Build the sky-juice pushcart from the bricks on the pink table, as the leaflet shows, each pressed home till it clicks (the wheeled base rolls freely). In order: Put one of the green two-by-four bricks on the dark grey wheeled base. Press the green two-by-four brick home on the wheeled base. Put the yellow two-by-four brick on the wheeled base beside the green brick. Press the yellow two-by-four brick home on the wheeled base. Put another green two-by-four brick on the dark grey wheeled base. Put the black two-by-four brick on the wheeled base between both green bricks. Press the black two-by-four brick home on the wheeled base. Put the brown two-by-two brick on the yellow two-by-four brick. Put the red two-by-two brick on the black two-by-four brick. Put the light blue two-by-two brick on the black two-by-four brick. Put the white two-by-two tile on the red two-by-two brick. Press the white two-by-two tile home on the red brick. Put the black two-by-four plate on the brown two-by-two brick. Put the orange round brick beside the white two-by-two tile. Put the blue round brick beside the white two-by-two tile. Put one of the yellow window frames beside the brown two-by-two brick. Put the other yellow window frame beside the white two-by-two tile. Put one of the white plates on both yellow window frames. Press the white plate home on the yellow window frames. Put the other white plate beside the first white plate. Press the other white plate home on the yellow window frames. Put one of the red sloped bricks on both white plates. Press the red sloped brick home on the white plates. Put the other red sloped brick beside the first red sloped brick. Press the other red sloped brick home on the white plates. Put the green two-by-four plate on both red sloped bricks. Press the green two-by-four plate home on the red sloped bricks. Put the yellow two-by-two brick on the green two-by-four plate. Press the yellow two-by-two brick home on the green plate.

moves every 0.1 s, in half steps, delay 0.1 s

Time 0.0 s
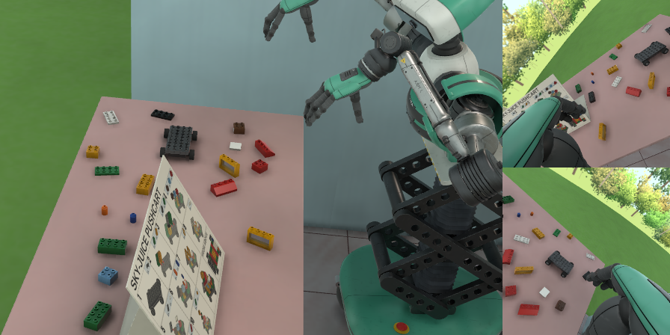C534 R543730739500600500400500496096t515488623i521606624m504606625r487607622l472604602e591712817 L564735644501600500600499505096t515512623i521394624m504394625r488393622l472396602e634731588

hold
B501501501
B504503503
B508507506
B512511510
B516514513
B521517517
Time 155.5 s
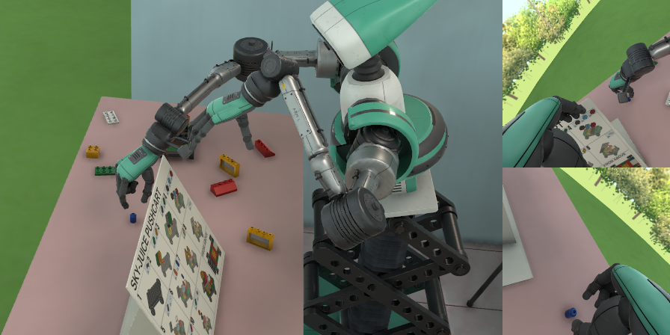C534 R452798639501600500416501446019t515523625i515571626m506543574r490540566l479539559e519742723 L502735610501600500600499495096t515512623i521394624m504394625r488393622l472396602e565730547

R500508500500500500500
hold
hold
hold
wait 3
R501498501
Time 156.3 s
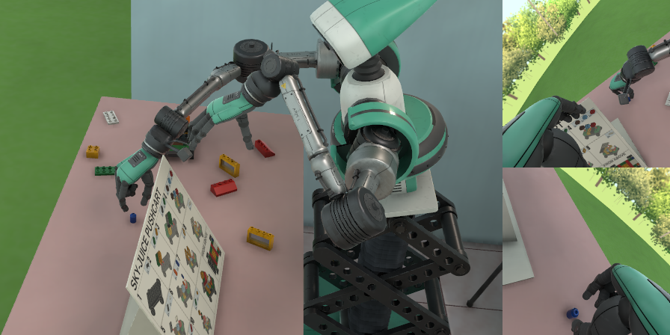C534 R452800639501600500416500446019t515523625i515571626m506543574r490540566l479539559e519743723 L502735610501600500600499495096t515512623i521394624m504394625r488393622l472396602e565730547

hold
hold
hold
R499512501t500506500i500492500
R497526503e501506499
R497534503499500501500t500505500i500492499
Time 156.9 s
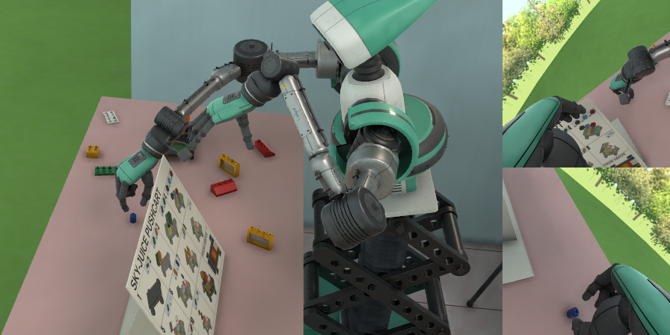C534 R452801639501600500416501446014t515526625i515567626m506543574r490540566l479539559e519743723 L502735610501600500600499495096t515512623i521394624m504394625r488393622l472396602e565730547

R497532503t500505500i501492500
R499526501t500504500i501493500
R501520501t500505500i501494500
R500510500t500501500i501495500
Rt500505499i501493498m500500499r500500499
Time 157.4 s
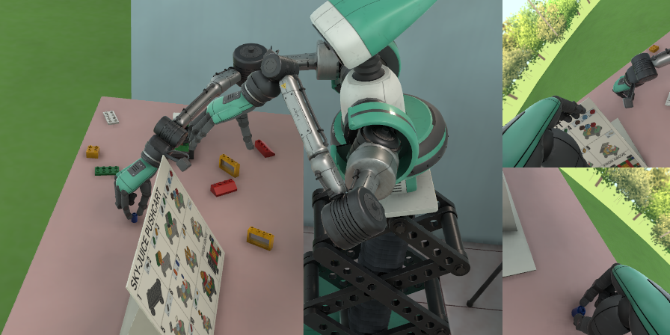C534 R451808639500600499416500446005t515531625i516558627m506543574r490540566l479539559e519746723 L502734610501600500600499495096t515512623i521394624m504394625r488393622l472396602e565730547

Rt500507498i501491497m500500497r500500497l500500498
Ri501493497
Rm500500497r500500497l501500497
Rm500500497r500500497
Rm500500497l501501498
hold
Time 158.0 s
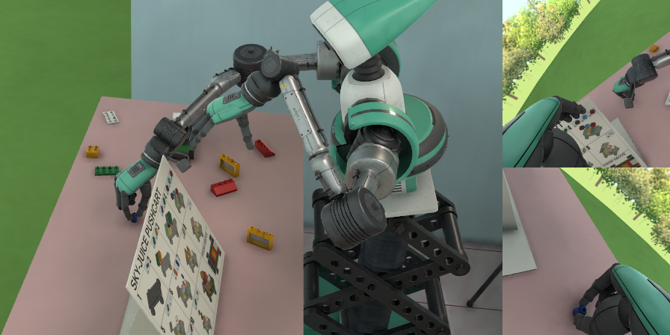C534 R451808639500600500416500446004t515531625i516558626m506544569r490540561l479539556e519746723 L502735610501600500600499495096t515512623i521394624m504394625r488393622l472396602e565730547

Rt501506498m500500497r500501498l500501499
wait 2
R501492501r499501499l500501499
R501482501
R501468507500498500500
R502460514500496500500
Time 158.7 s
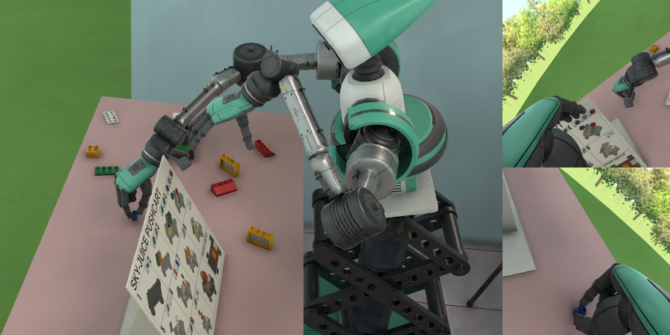C534 R451806640500600499416500446004t515531624i516557626m506544566r490542559l479541554e519746723 L502735610501600500600499495096t515512623i521394624m504394625r488393622l472396602e565730547

R505452536500490500500
R510448556500484500500
R509450581500478500500e506476589
R514456596500472500500e514482598
R513464604500470500500e522490602
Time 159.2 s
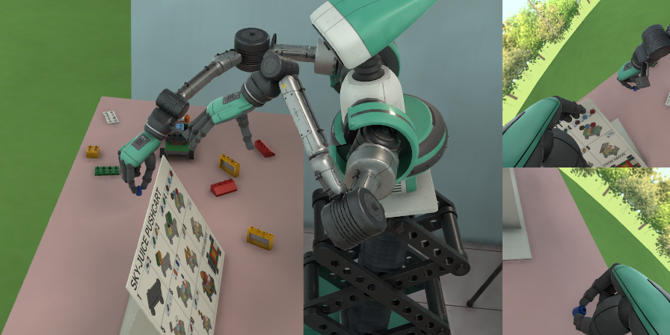C534 R453794653499600500423499436004t515531624i516557626m506544566r490542559l478541554e519741736 L502735610501600500600499495096t515512623i521394624m504394625r488393622l472396602e565730547

R515468605499470499500e527498595
R515474608499470499500e531504591
R515474608499470499500e536506584
R515478608499470499500e538508574
R515478608499470499500
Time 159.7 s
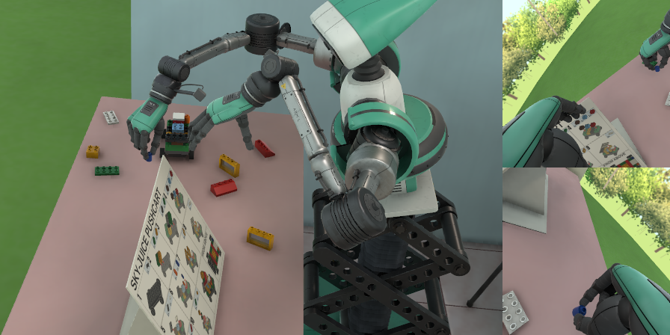C534 R457787679499600498442498418004t515531624i516557626m506544566r490542559l478541554e526740760 L501735610501600500600499495096t515512623i521394624m504394625r488393622l472396602e566730547

R516480610501470499500
R516482610501470499500
R513484610499470499500
R513488610499470499500e534502540
R515488611499470499500
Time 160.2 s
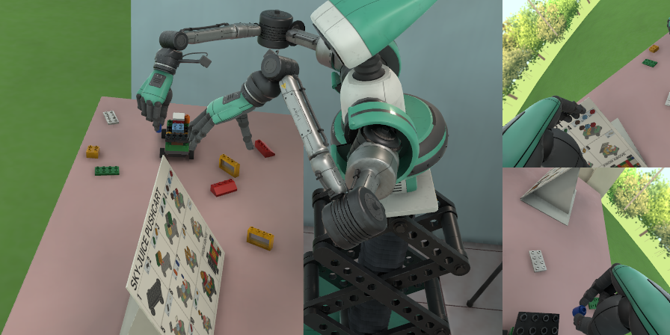C534 R461782709499600498467497405004t515531624i516557626m506544566r490542559l478541554e537742777 L502735610501600500600499495096t515512623i521394624m504394625r488393622l472396602e566730547

R515492611499470499500
R515500605499470499500
R513508594501472499500
R508514568501480499500
R505518541501488499500
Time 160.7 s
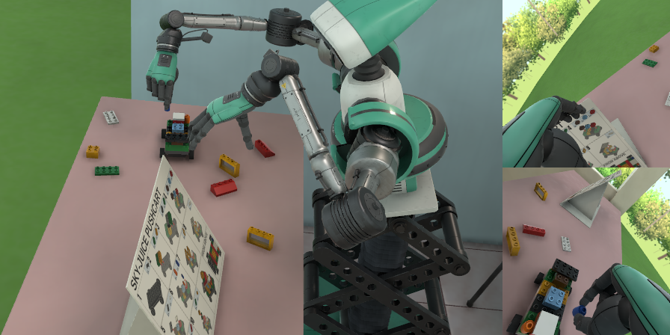C534 R464782732499600497489497401004t515531624i516557626m506544566r490542559l478541554e542744781 L502735610501600500600499495096t515512623i521394624m504394625r488393622l472396602e566730547

R503518519
R501516507500498500500
R500512503
R501508501
hold
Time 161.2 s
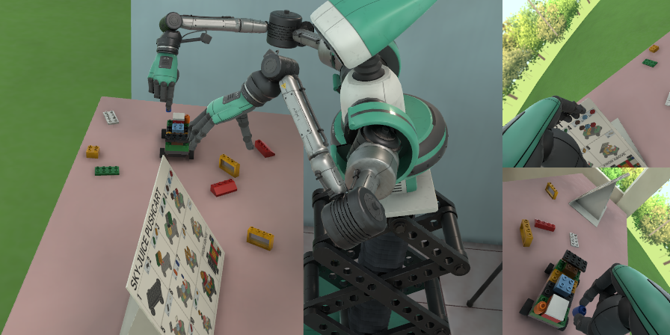C534 R465786736500600497493497400004t515531624i516557626m506544566r490542559l478541554e543745782 L502735610501600500600499495096t515512623i521394624m504394625r488393622l472396602e566730547

hold
hold
R501500504503500500500e501490501
R502504509506500500500
R504506507506500500500
R503512503
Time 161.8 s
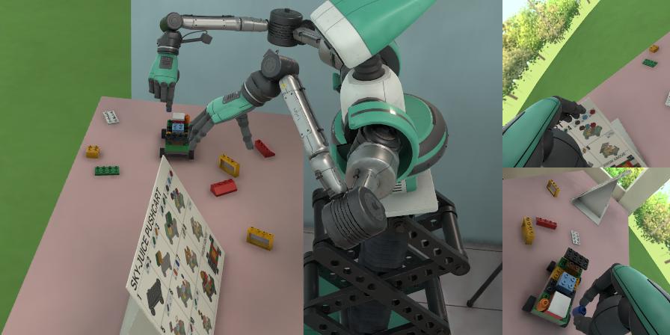C534 R465787737500600500493500400004t515531624i516557626m506544566r490542559l478541554e543744782 L502735610501600500600499495096t515512623i521394624m504394625r488393622l472396602e566730547

R500524500
R500538500
R503536500
R503520500
R503508500
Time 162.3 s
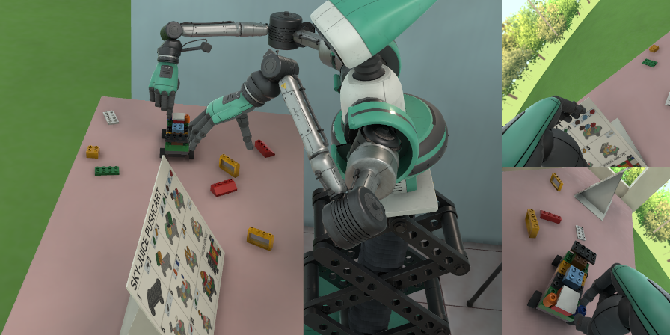C534 R465793737500600500493500400004t515531624i516557626m506544566r490542559l478541554e544747782 L502735610501600500600499495096t515512623i521394624m504394625r488393622l472396602e566730547

R503506500
hold
hold
hold
R500510500t502510498i501490497m500501499r500501499l500500499
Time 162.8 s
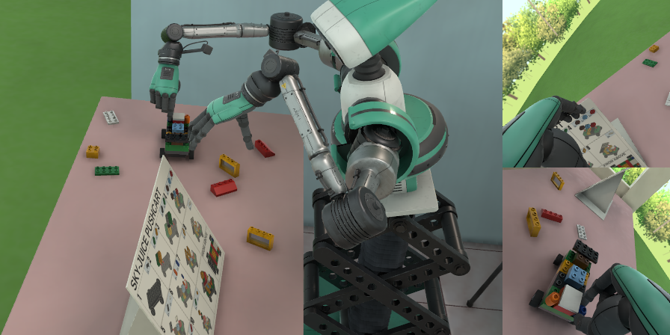C534 R466795737500600500493500400004t515531624i516557626m506544566r490542559l478541554e544747783 L502735610501600500600499495096t515512623i521394624m504394625r488393622l472396602e566730547

R500520500t502511497i501489496m500501498r500501498l500500498
R500520500m500501498r500501498
Rm500500498r500501498l500501498
Rm500500498
hold
R501506501
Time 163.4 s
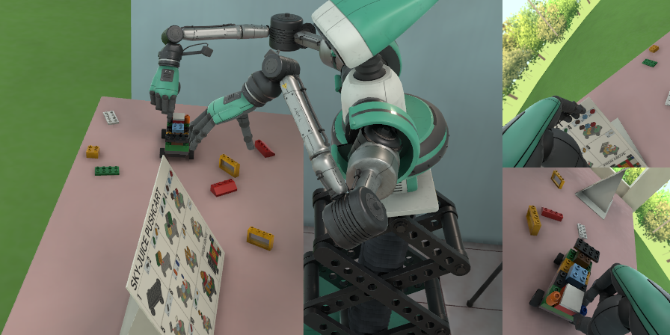C534 R466796737499600500493500400005t516531624i516556625m506545564r490543556l478542551e544748782 L502735610501600500600499495096t515512623i521394624m504394625r488393622l472396602e566730547

R501502501
R501500501500500500500
hold
hold
R500502500
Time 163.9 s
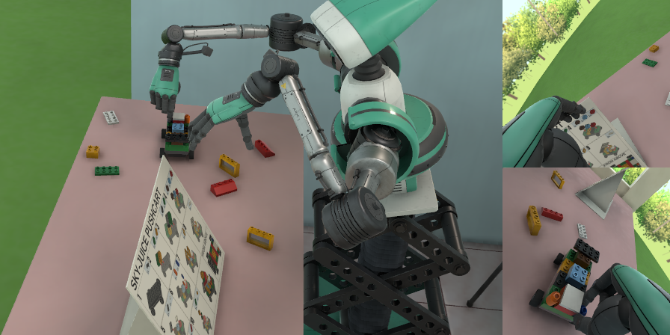C534 R466796737499600500493500400005t516531624i516556625m506545563r490543556l478542551e544748783 L502735610501600500600499495096t515512623i521394624m504394625r488393622l472396602e566730547

Rt500508498i501493498
R500498500t500502500i500498500
Rt500499500i500501500
R500496500t500499500
Rt500498499i500502499
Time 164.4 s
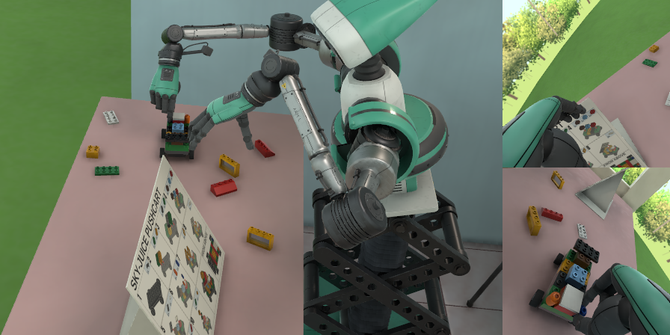C534 R466795737499600500493500400007t516529625i516557626m506545563r490543556l478542551e544748783 L502735610501600500600499495096t515512623i521394624m504394625r488393622l472396602e566730547

Rt500498500i499503500
R500494500t500494500i499509500m500500502r500499502l500499501
R500488500t499490500i499514500m500499505r500498503l501498503
R500480500t500486500i500517500m500497506r500497505l501498506
R500470500t500484500i500518500m500499506r500499506l500500504
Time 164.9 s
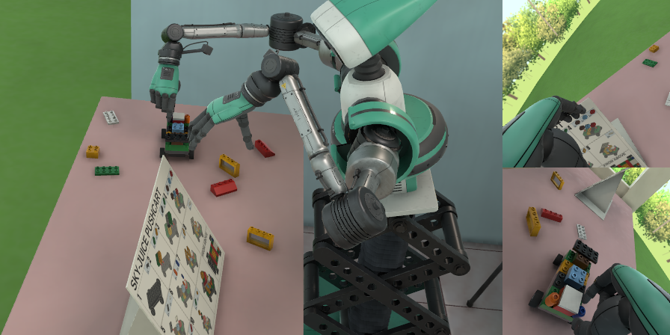C534 R466794737499600500493500400017t516523625i515566626m506544565r490542558l478541552e544747783 L502735610501600500600499495096t515512623i521394624m504394625r488393622l472396602e566730547

R501462499t500483500i500517500m500500506l500500502
R505466493500498500500t500482500i500517500r500500504l500500502
R512476481500494500500t500485500i500514500r500500502e499486501
R528480453500484500500t500492500m500500501r500500502
R545478424500476500500t500499500r500500501l501500501
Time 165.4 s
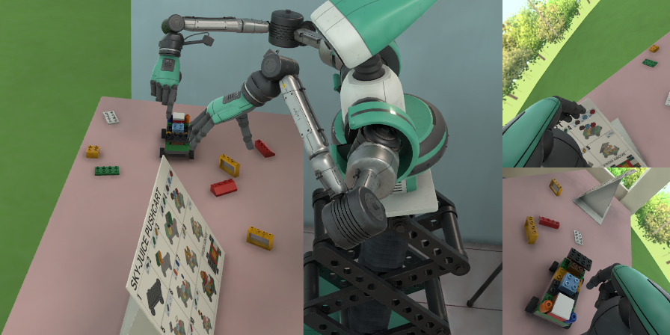C534 R467787735499600500494500400057t515496625i515594626m506543573r490540565l478540558e544745783 L502735610501600500600499495096t515512623i521394624m504394625r488393622l472396602e566730547

R554480405500470500500
R557484402500470500500
R557488402499470499500l500499501e478496482
R557492402499472499500
R556494401499470499500
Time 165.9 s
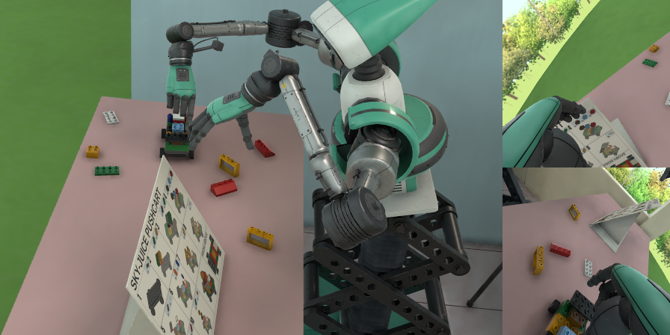C534 R479783713499600500518500402060t515495625i515598626m506543574r490540566l479540559e541744780 L502735610501600500600499495096t515512623i521394624m504394625r488393622l472396602e566730547

R556496401500470500500
R557496402500472500500
R558498401499472499500e464498454
R558500401499472499500
R557502402499472499500
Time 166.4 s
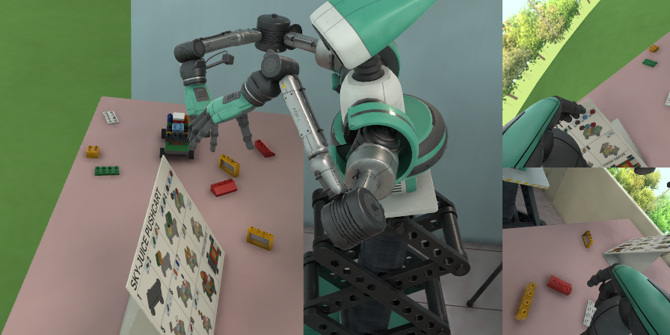C534 R493782688499600500542500409060t515495625i515598626m506543574r490540566l478539559e533745771 L502735610501600500600499495096t515512623i521394624m504394625r488393622l472396602e565730547

R557504402500472500500
R557504402500470500500e464502428
R557506402500470500500e466498421
R556506401499472499500e470500416
R557510402499472499500e473506411
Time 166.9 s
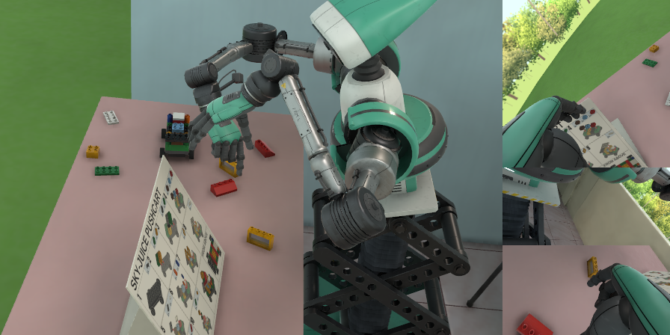C534 R507783663500600500564500423060t515495625i515598626m506543574r490540566l478539559e524745754 L502734610501600500600499495096t515512623i521394624m504394625r488393622l472396602e565730547

R557512402500472500500e479506406
R556514404499470501500e485506400
R556516404499470501500e493506398
R555522406499472499500e499494398
R551528413500474500500e505488404
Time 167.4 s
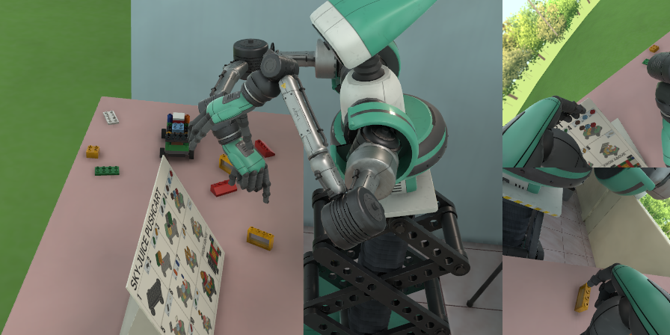C534 R522786639500600500581500442060t515495625i515598626m506543574r490540566l478539559e519746729 L502735610501600500600499495096t515512623i521394624m504394625r488393622l472396602e565730547

R537530437499480501500e508494428
R523528460499488501500
R511520482
R505516493499498499500
R501510499
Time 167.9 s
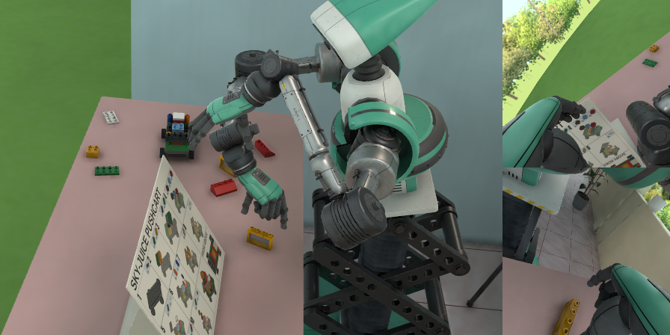C534 R530793624500600501589500454060t515495625i515598626m506543574r490540566l478539559e520746713 L502735610501600500600499495096t515512623i521394624m504394625r488393622l472396602e566730547

R500506500
hold
hold
R499502501t500499500
R496516501500502503500t500503500i500496500
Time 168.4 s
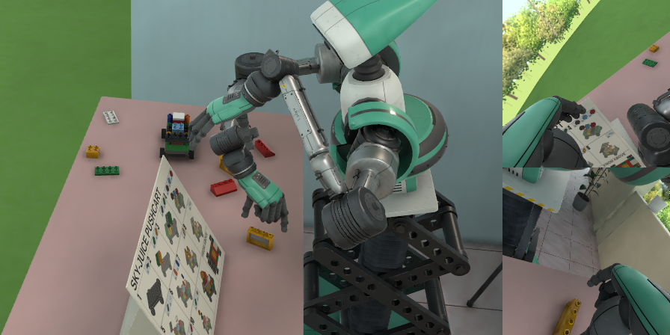C534 R530795624501600500589499455060t515495625i515598626m506543574r490540566l478539559e521747713 L502735610501600500600499495096t515512623i521394624m504394625r488393622l472396602e566730547

R493532504
R493540504
R494538503t500502499i500497499
R496532501t500503500i500497500
R500524500t500503500i500496500
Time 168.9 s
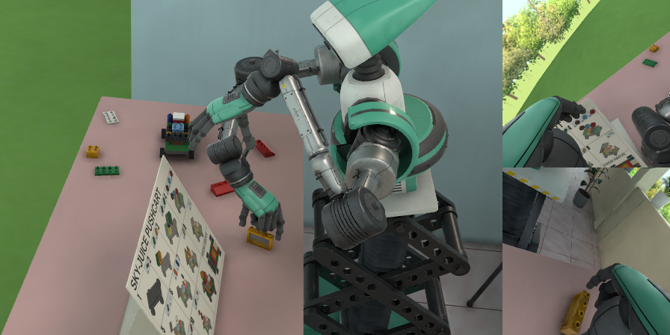C534 R528803624500600500589500454053t515499625i515592625m506543574r490540566l478539559e521750713 L502735610501600500600499495096t515512623i521394624m504394625r488393622l472396602e566730547

R501512501t500504500i500494500
Ri500496500
Rt500503500i500496500
Rt500504500i500495500
hold
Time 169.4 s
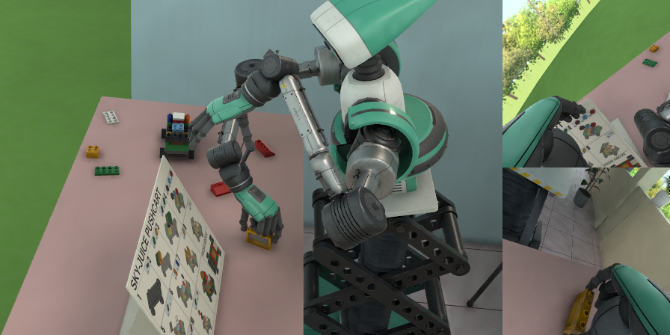C534 R528805625500600500589500454044t516505625i515584625m506543574r490540566l478539559e521752713 L502735610501600500600499495096t515512623i521394624m504394625r488393622l472396602e566730547

Rt500504500i500495500
Rt499501500i500498500
R500494500t500508500i501491500m500500499r500500498l501500499e499490501
R500488500t500515499i501485498m500500497r500500497l501501497
R497476503t501518499i501483498
